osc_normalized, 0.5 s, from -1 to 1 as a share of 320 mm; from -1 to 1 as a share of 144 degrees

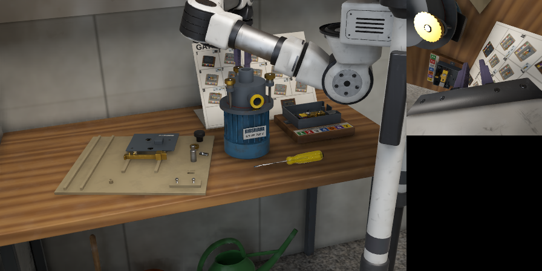R 639 -314 217, -1 0 -100, 99 -14 0, 24. Base. Camera 10 1050 663, 46 -79 -41, -88 -48 -5

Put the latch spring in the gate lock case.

[0.278, 0.336, -0.017, 0.000, 0.000, 0.079, 0.57, 0.000, 0.000, 0.000]
